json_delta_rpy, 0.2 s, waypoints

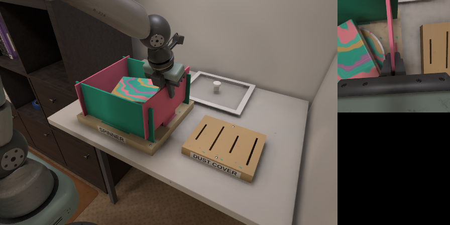R 455 -202 135, 33 0 -94, 0 -100 0, 5. Base. Camera -55 -499 507, 69 40 -61, 51 -86 0

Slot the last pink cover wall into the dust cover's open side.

{"arm": {"position": {"x": -0.3, "y": -0.8, "z": -2.0}, "rotation": {"roll": -0.2, "pitch": -0.3, "yaw": 0.0}, "grip": 0.00}, "base": {"forward": -0.1, "left": 0.0, "turn_left": 0.0}}
